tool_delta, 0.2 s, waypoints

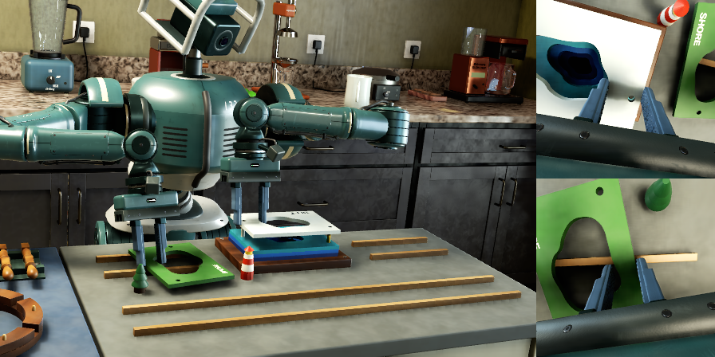R -174 510 1344, 17 95 -27, -85 0 -53, 30. L 2 456 1469, 7 98 -18, -92 0 -39, 42. Base. Camera 537, 2 25 97, 100 -8 0

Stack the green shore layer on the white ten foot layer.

R500500500501500501496 L499500508500501502494 B501500500
